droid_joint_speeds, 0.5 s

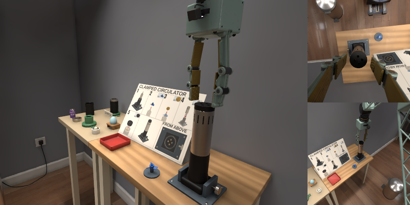R joints 26 35 94 0 50 167, 756 -358 303, 1 0 -100, 24 97 0, 78. Torso joints 153. Camera 308 -610 395, 68 70 -23, 72 -69 3

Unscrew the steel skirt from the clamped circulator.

[0.00, 0.11, 0.06, 0.01, -0.16, -0.01, 0.56, 0.000]
